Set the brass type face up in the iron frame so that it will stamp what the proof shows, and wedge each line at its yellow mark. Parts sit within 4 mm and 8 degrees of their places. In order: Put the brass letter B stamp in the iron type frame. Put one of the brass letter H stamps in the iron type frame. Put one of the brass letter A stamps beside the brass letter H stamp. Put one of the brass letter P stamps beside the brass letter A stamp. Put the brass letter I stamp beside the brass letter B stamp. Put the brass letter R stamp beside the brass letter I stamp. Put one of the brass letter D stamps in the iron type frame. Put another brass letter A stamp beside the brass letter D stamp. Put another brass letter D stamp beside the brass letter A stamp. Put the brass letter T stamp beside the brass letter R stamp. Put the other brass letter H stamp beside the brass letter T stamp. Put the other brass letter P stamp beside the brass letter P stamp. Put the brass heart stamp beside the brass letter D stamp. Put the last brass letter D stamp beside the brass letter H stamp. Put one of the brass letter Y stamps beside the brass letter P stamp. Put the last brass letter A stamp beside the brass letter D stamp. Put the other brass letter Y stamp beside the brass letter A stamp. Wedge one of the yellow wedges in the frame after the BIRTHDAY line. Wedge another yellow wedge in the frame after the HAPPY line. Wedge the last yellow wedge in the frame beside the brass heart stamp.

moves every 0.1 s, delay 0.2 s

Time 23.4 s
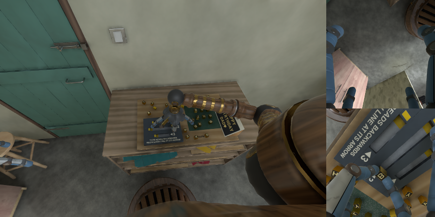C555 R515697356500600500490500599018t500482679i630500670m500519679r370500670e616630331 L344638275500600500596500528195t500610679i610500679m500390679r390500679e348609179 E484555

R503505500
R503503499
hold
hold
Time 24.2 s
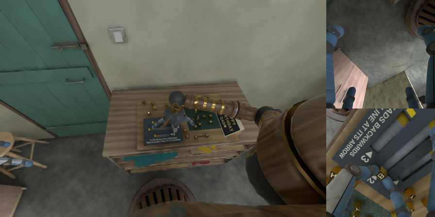C555 R517700356500600500490500600018t500482679i630500670m500519679r370500670e617630329 L344638275500600500596500528195t500610679i610500679m500390679r390500679e348609179 E484555

R501498499t500499500m500502500
R501493499t500498500m500503500
R502488499t500497500m500503500
R507486495500496500500t500496500i502500499m500503500r498500499
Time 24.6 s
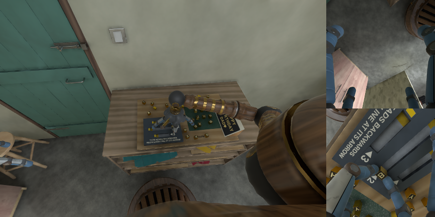C555 R517700356500600500490500600021t500480680i630500670m500521680r370500670e617630329 L344638275500600500596500528195t500610679i610500679m500390679r390500679e348609179 E484555

R515486489500493500500t500497499i509500494r491500494e514486499
R525489481500491500500t500499499i512500491m500500499r488500491e525483491
R534494475500489500500i512500491r488500491
R537499473500488500500i508500493r492500493
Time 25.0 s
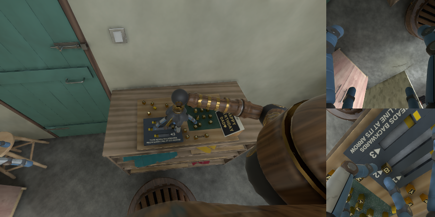C555 R521694353500600500483500599028t500476679i634500667m500524680r366500667e621627329 L344638275500600500596500528195t500610679i610500679m500390679r390500679e348609179 E484555

R536504473499488500500i505500496r495500496
R528509479499490500500r497500498
R518511486499492499500i502500498
R509508494499495499500
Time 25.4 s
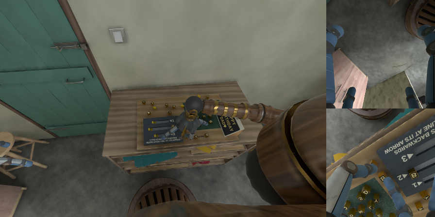C555 R536695342500600501465499594027t500476679i645500659m500523679r355500659e636619319 L344638275500600500596500528195t500610679i610500679m500390679r390500679e348609180 E484555

hold
Rr499500499
hold
R501500499
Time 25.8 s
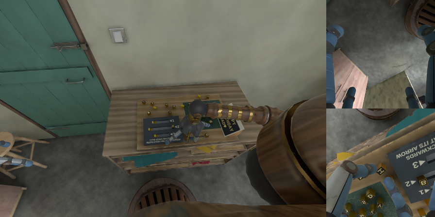C555 R539697339500600500460500591027t500476679i646500658m500523679r355500659e640616315 L344638275500600500596500528195t500610679i610500679m500390679r390500679e348609180 E484555

R501506499r498500498
R501512500t500503500m500497500
R501513500t500505500m500495500r498500498
R501510499t500505500
Rt500505500m500495500
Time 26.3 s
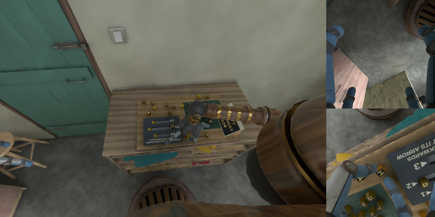C555 R539700340501600500460501592026t500477679i646500657m500523679r356500659e639617315 L344638275500600500596500528195t500610679i610500679m500390679r390500679e348609180 E484555

R500501499t500505500m500495500
Rt500505500m500495500
Rt500502499i500500501m500497498r498500498
R501499499t500503497i495500504m500494496r501500501
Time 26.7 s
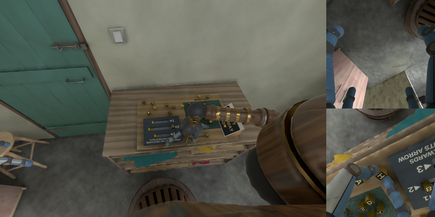C555 R539703340501600500460500592015t500483679i646500657m500518679r356500660e639618315 L344638275500600500596500528195t500610679i610500679m500390679r390500679e348609180 E484555

R501496499i493500506r503500503
R500490500t500506498i493500506m500492497r504500503
R498481502501495500500t500506498i498500502r504500503
R496474504501490500500r504500503
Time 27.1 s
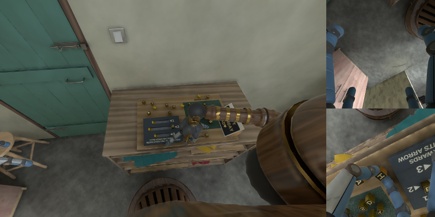C555 R539702339501600500460500592014t500483679i640500663m500517679r358500661e639618315 L344638275500600500596500528195t500610679i610500679m500390679r390500679e348609180 E484555

R492476507500486500500i501500499m500492496r505500504e495480524
R487481511499483500500
R485487514500482500500
R484492515500483500500i497500502r501500500
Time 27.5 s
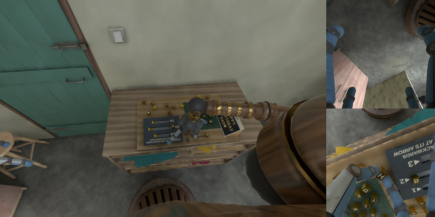C555 R537693342500600501448500585014t500484679i637500665m500517680r363500665e638612321 L344638275500600500596500528195t500610679i610500679m500390679r390500679e348609180 E484555

R484496515500483500500
R484498515500483501500
R484500514500483501500i497500502r504500502
R484500514500483501500
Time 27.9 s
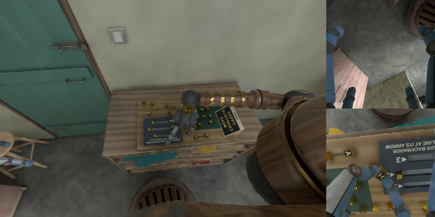C555 R530689348501600500427501568013t500484679i635500667m500517680r367500668e631607333 L344638275500600500596500528195t500610679i610500679m500390679r390500679e348609179 E484555

R484499515501483500500
R484499515501483500500i497500501r502500502
R484499514500483501500
R484499515500483501500i497500501r501500501
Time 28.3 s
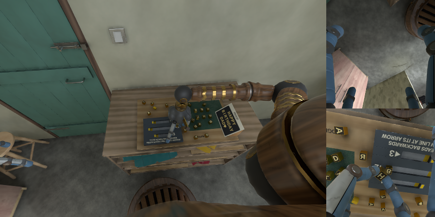C555 R522689355500600500411500546013t500484679i632500668m500517680r370500669e624603342 L344638275500600500596500528195t500610679i610500679m500390679r390500679e348609179 E484555

R484500515501483500500e481488519
R484501514501483500500
R485503513500483500500
R487505512500484501500
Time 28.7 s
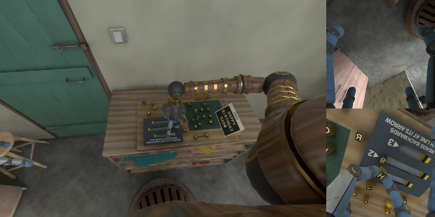C555 R514689362500600500402500521013t500484679i629500670m500517680r371500670e616599350 L344638275500600500596500528195t500610679i610500679m500390679r390500679e348609179 E484555

R491506509500485501500
R495508505500488500500
R499513502501493500500
R500515500
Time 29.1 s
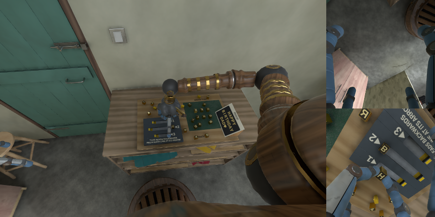C555 R508692367500600500400500496013t500484679i629500670m500517680r371500670e609596356 L344638275500600500596500528195t500610679i610500679m500390679r390500679e349609179 E484555

R501510499
hold
hold
hold
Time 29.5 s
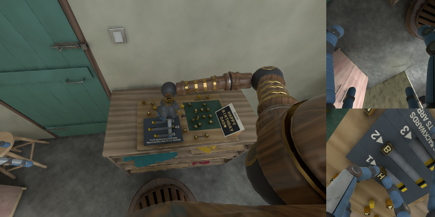C555 R507697368500600500401500489013t500484679i629500670m500517680r371500670e607599356 L344638274500600500596500528195t500610679i610500679m500390679r390500679e348609179 E484555

R502500500
R503502500500501500500
R503504500
R502505500
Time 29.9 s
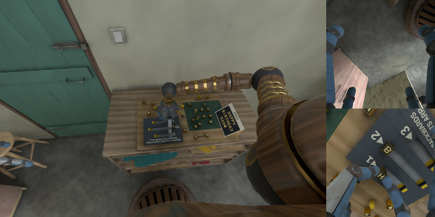C555 R508698368500600500401500490013t500484679i629500670m500517680r371500670e607599356 L344638275500600500596500528195t500610679i610500679m500390679r390500679e348609179 E484555

R502505500
R502503499
R502501499
hold
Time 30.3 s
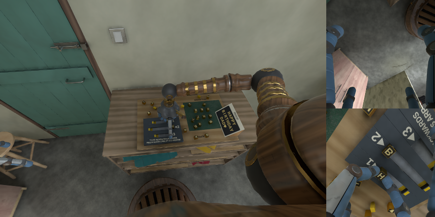C555 R508700368500600500400500490013t500484679i629500670m500517680r371500670e608600355 L344638275500600500596500528195t500610679i610500679m500390679r390500679e348609179 E484555

hold
R501500500t500504498m500494497
Rt500501499m500498499
Rt500499500m500501500
R501498499t500499500m500501500
R501492499t500498500m500502500
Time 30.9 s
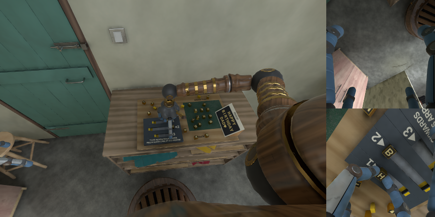C555 R508700368500600500400500490014t500484679i629500670m500517680r371500670e608601355 L344638275500600500596500528195t500610679i610500679m500390679r390500679e348609179 E484555

R502487500t500497500m500502500e501491503
R504487505t500494500i503500498m500505500r497500498e502489503
R506488512i510500494m500505499r490500493
R510490521500499500500t500497499i513500491m500503499r487500491
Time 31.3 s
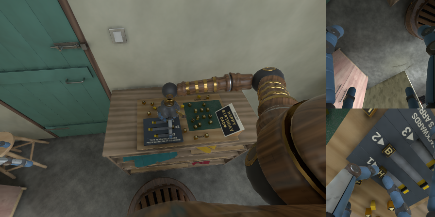C555 R508698368500600500400500490017t500482680i629500670m500519680r371500670e608599355 L344638275500600500596500528195t500610679i610500679m500390679r390500679e348609179 E484555

R514493530i512500491r488500491
R516496536i508500494r492500493
R516499538500499501500i505500496r496500496
R515502537i503500498r495500496e500496501
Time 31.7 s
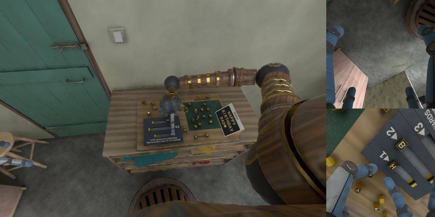C555 R512693377500600501401500489027t500477679i640500662m500523679r359500662e610594356 L344638275500600500596500528195t500610679i610500679m500390679r390500679e348609179 E484555

R515506533500499500500r495500496e498497502
R511509524i501500499r495500496e496501502
R507510515
R504506507
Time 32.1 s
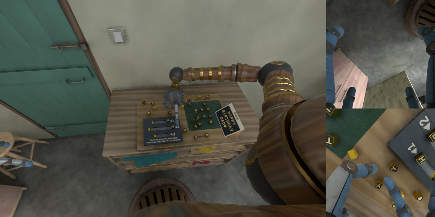C555 R519695394500600499401500488027t500477679i646500658m500523679r356500659e611592356 L344638274500600500596500528195t500610679i610500679m500390679r390500679e348609179 E484555

Ri502500498
hold
Ri504500496
R501501499
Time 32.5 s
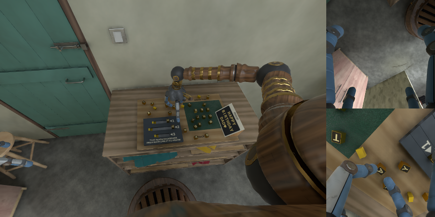C555 R520697398500600500401500488027t500477679i643500660m500523679r354500658e610593356 L344638274500600500596500528195t500610679i610500679m500390679r390500679e348609179 E484555

R501506500
R501512500t500502501i503500498m500497500
R501512499t500504501m500494500
R501509499t500505500
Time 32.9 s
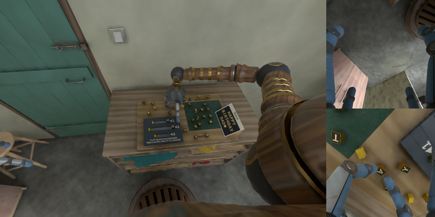C555 R520699398500600500401500488027t500477679i643500660m500523679r354500658e610594356 L344638274500600500596500528195t500610679i610500679m500390679r390500679e348609179 E484555

Rt500506499m500494499
R501501499t500502499m500498499
Rt500504498i498500502m500494497r502500502
Ri493500506m500493496r505500505
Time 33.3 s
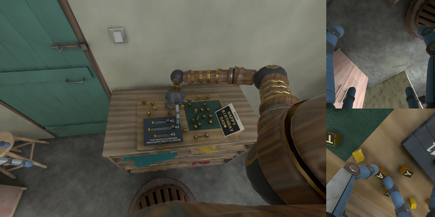C555 R520703398500600500401500488019t500481679i646500658m500519680r354500658e609597355 L344638274500600500596500528195t500610679i610500679m500390679r390500679e348609179 E484555

R501499500t500505498r507500506
R501495500t500504498i492500506r506500505
R501490498i492500506r505500504
R498481493500505500500i492500506r505500503
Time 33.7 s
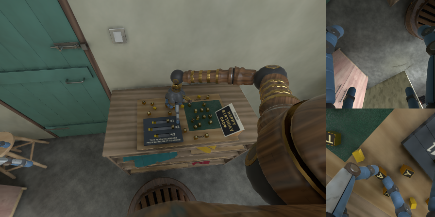C555 R520703398500600500401500488018t500481679i640500663m500519679r359500662e609597355 L344638274500600500596500528195t500610679i610500679m500390679r390500679e348609179 E484555

R493474487500512500500i493500505r504500503e502490502
R487475477500516500500r504500503e500493502
R482481467500518500500r506500504e497500502
R479488461500518500500i498500501r504500502
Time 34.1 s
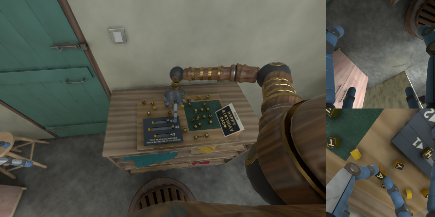C555 R518694394500600500400500500018t500481679i631500669m500519679r365500666e610594355 L344638274500600500596500528195t500610679i610500679m500390679r390500679e348609179 E484555

R478494459500518500500
R479500461499519500500r502500501
R481504465499519500500
R486507473500516500500
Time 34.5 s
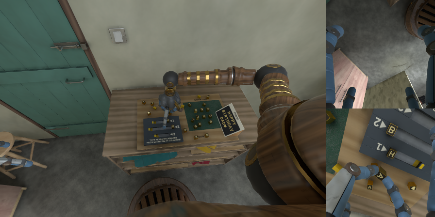C555 R509689377500600501404500528018t500481679i629500670m500519679r369500669e609596356 L344638275500600500596500528195t500610679i610500679m500390679r390500679e348609179 E484555

R492508482499515500500e493514498
R497505491499522501500e497514495
R500501498500532501500e501519491
R501499500500542500500
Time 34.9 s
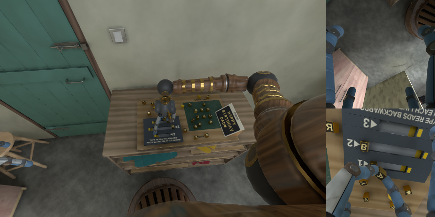C555 R503693367501600500415500553018t500481679i629500670m500519679r371500670e605604355 L344638275500600500596500528195t500610679i610500679m500390679r390500679e349609179 E484555

R501499499500547500500e499527487
R501500499500544500500
R501501499500536500500
R501508499500520500500
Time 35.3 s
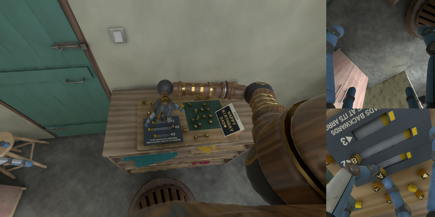C555 R503693367500600500464500593018t500481679i629500670m500519679r371500670e605614350 L344638275500600500596500528195t500610679i610500679m500390679r390500679e348609179 E484555

R501513499500506500500e498507497
R501510500e498501500
hold
hold
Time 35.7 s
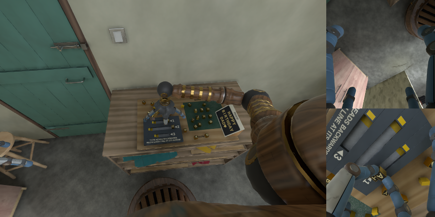C555 R503697367500600499490501599018t500481679i629500670m500519679r371500670e604622346 L344638275500600500596500528195t500610679i610500679m500390679r390500679e348609179 E484555

hold
R501499499501500500500
hold
R502501500
R504503501
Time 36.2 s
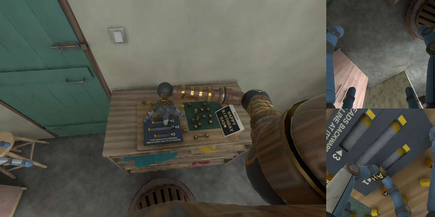C555 R503697367501600500489500599018t500481679i629500670m500519679r371500670e604622346 L344638275500600500596500528195t500610679i610500679m500390679r390500679e349609179 E484555

R503505500
R502506500500501501500
R503505500
hold
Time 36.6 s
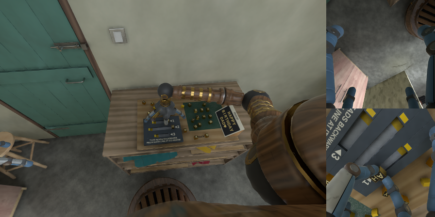C555 R503699367501600500489500599018t500481679i629500670m500519679r371500670e605622345 L344638275500600500596500528195t500610679i610500679m500390679r390500679e348609179 E484555

R503500499
R502500499
hold
hold
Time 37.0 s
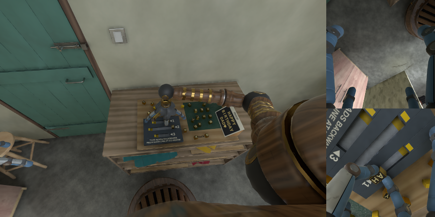C555 R504700367500600500490500600018t500481679i629500670m501519679r371500670e606623344 L344638275500600500596500528195t500610679i610500679m500390679r390500679e348609179 E484555

R501500500m499495498
Rt500501499m500498499
Rt500499500m500501500
R501498499t500498500m500501500
R501492499t500498500m500502500
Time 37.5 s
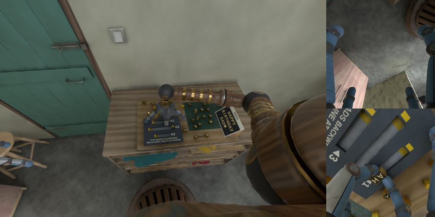C555 R504701367500600500490500600018t500481679i629500670m500519679r371500670e605623344 L344638275500600500596500528195t500610679i610500679m500390679r390500679e348609179 E484555

R501487500500501500500t500498500m500502500
R498486505500505500500t500497500i503500498m500503500r497500498
R493488512500509500500t500498500i510500493r490500493
R487491521500513500500i513500491r487500491e481499511
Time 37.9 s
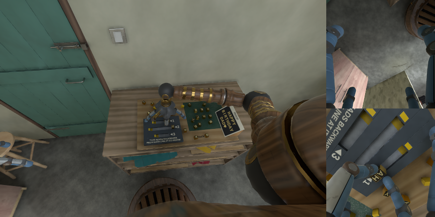C555 R504698368500600500491500600023t500478679i629500670m500521679r371500670e606622345 L344638275500600500596500528195t500610679i610500679m500390679r390500679e348609179 E484555

R482493529500516500500i512500491r488500491e475498515
R478495535500516500500i508500493r492500494
R476497538500516500500i505500496m500500499r495500496
R476499539501516500500e466498514
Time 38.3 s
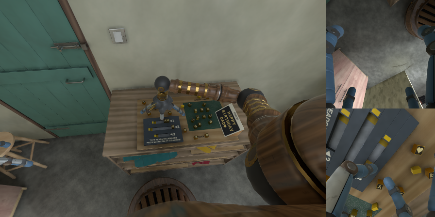C555 R498693377500600500510500599027t500476679i640500662m500523679r359500662e598622349 L344638275500600500596500528195t500610679i610500679m500390679r390500679e348609179 E484555

R477501538502516500500i502500498r499500499e467496514
R478503536502516501500e468498511
R481506532501516501500e469499509
R486508524501514501500i505500496r498500498
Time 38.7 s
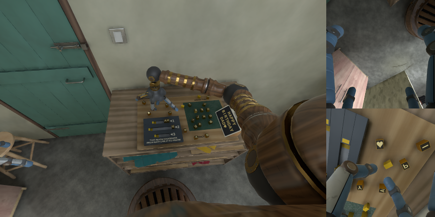C555 R487693394501600499534501594027t500476679i646500658m500523679r354500658e583621355 L344638274500600500596500528195t500610679i610500679m500390679r390500679e349609179 E484555

R491510515502511500500i505500496
R497506507502506500500
hold
R502499499501500501500
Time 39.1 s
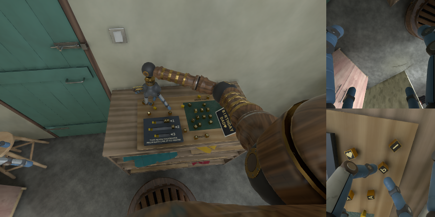C555 R481696404501600498552501585027t500476679i643500661m500523679r356500659e573621358 L344638274500600500596500528195t500610679i610500679m500390679r390500679e349609179 E484555

R501500499
R501501499
R501507500
R501512501500499500500t500504499m500498500r498500498
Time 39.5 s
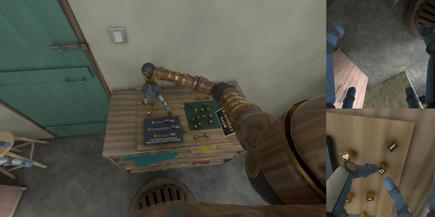C555 R480697405500600500555500583027t500476679i646500657m500523679r356500659e572622358 L344638274500600500596500528195t500610679i610500679m500390679r390500679e349609179 E484555

R500512500t500506499m500496500
R501509500
R502504499t500504500m500495500
Rt500501500m500498499
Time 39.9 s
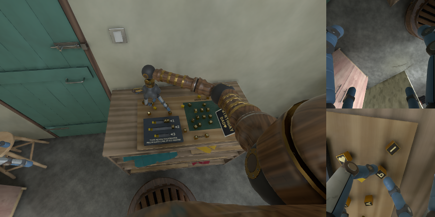C555 R480702406501600500554500584022t500480679i646500657m500522679r356500660e571623357 L344638274500600500596500528195t500610679i610500679m500390679r390500679e349609179 E484555

Rt500503498i497500502m499495497r500500499
Ri494500505r503500502
Rt500504498i493500506m500493497r504500503
R501495500i492500506m500494498r502500501
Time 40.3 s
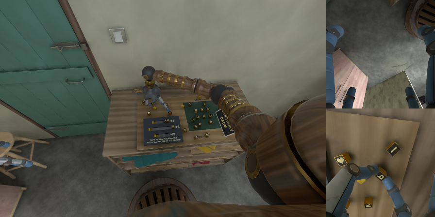C555 R480703406501600500554500584019t500481679i645500658m500520679r357500661e571624356 L344638274500600500596500528195t500610679i610500679m500390679r390500679e349609179 E484555

R501489499500499500500i492500506r499500499
R504480494500495500500i493500505r498500498e507491504
R507474487500490500500t500504498i493500505e514488504
R512475477500487501500e520492500
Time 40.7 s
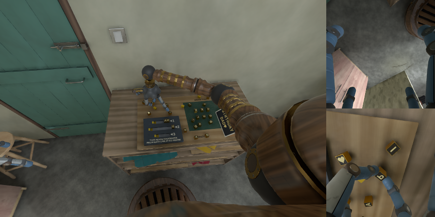C555 R480701405501600500554500584018t500482679i636500665m500519679r367500668e572623357 L344638274500600500596500528195t500610679i610500679m500390679r390500679e349609179 E484555

R516480468500485500500e524497496
R519487463500484500500e526499493
R520492460499484500500e526501491
R520497459499484499500e525502490
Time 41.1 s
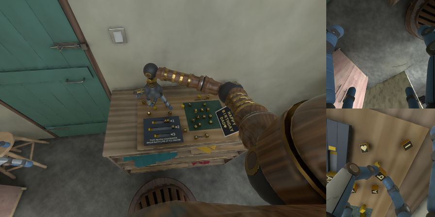C555 R484691396500600501537499593018t500482679i630500670m500519679r369500670e581620356 L344638274500600500596500528195t500610679i610500679m500390679r390500679e349609179 E484555

R520501459499484499500e523503490
R519504461499484500500e522501490
R517505465499484500500
R513507474499486499500
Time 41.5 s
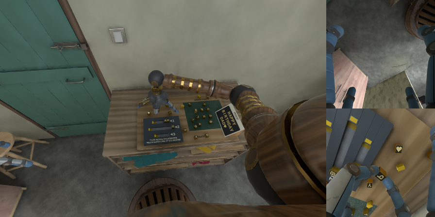C555 R492689379500600501513499599018t500482679i630500670m500519679r369500670e594621352 L344638275500600500596500528195t500610679i610500679m500390679r390500679e349609179 E484555

R509510483499489499500
R505513491499493500500
R502515497
R501511499499500500500
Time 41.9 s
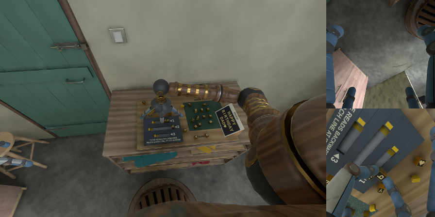C555 R498693367500600501492499600018t500482679i630500670m500519679r369500670e600621348 L344638275500600500596500528195t500610679i610500679m500390679r390500679e348609179 E484555

hold
hold
hold
hold
